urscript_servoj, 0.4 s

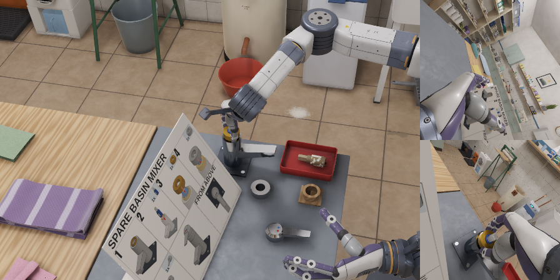R joints 93 33 -94 83 63 -110 127, 624 -258 134, 3 0 -100, 15 -99 0, 39, tips 16 20 124, 24 73 126, 7 73 125, -10 43 56, -22 42 51. L joints 16 16 9 144 21 -68 109, 521 233 337, 72 -67 15, -69 -70 18, 96, tips 15 12 123, 21 -106 124, 4 -106 125, -13 -107 122, -28 -104 102. Torso joints 647. Camera 685 781 1218, 0 -68 -73, -99 8 -7
servoj([1.6210, 0.5699, -1.6442, 1.4499, 1.0957, -1.9244, 2.2220]) # right
rq_move(153) # right
set_thumb([0.016, 0.020, 0.124]) # right
set_index([0.024, 0.073, 0.126]) # right
set_middle([0.007, 0.073, 0.125]) # right
set_ring([-0.010, 0.043, 0.056]) # right
set_little([-0.022, 0.042, 0.051]) # right
servoj([0.2800, 0.2845, 0.1657, 2.5046, 0.3739, -1.1939, 1.9073]) # left
rq_move(0) # left
set_thumb([0.015, 0.012, 0.123]) # left
set_index([0.021, -0.106, 0.124]) # left
set_middle([0.004, -0.106, 0.125]) # left
set_ring([-0.013, -0.107, 0.122]) # left
set_little([-0.028, -0.104, 0.102]) # left
set_torso([0.647])

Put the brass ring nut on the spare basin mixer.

servoj([1.7529, 0.3349, -1.9766, 0.9487, 1.6928, -1.9869, 2.7979]) # right
rq_move(192) # right
set_thumb([0.017, 0.051, 0.114]) # right
set_index([0.022, 0.057, 0.121]) # right
set_middle([0.006, 0.056, 0.119]) # right
set_little([-0.021, 0.041, 0.052]) # right
servoj([0.2796, 0.2852, 0.1661, 2.5061, 0.3754, -1.1947, 1.9074]) # left
